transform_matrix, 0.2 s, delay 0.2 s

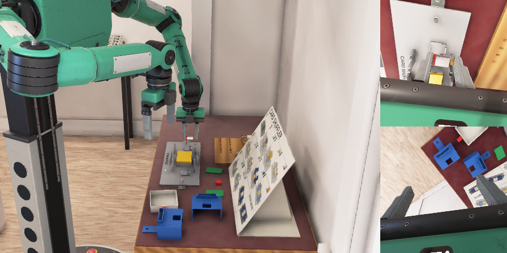R 489 -107 352, 0 0 -100, 0 100 0, 110. L 319 407 70, 1 0 -100, 92 40 1, 36. Base. Camera 1130 -1153 902, -42 81 -41, 89 46 0
right matrix: -1.000 0.001 -0.002 0.489 0.001 1.000 -0.001 -0.107 0.002 -0.001 -1.000 0.352; gripper: 0.110
left matrix: -0.402 0.916 0.006 0.319 0.916 0.402 0.003 0.407 0.000 0.007 -1.000 0.070; gripper: 0.036
base: 0.000 0.000 0.000

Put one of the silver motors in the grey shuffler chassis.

right matrix: -1.000 0.000 -0.002 0.489 0.000 1.000 0.000 -0.107 0.002 0.000 -1.000 0.352
left matrix: -0.433 0.901 0.005 0.312 0.901 0.433 0.002 0.405 0.000 0.005 -1.000 0.061; gripper: 0.000
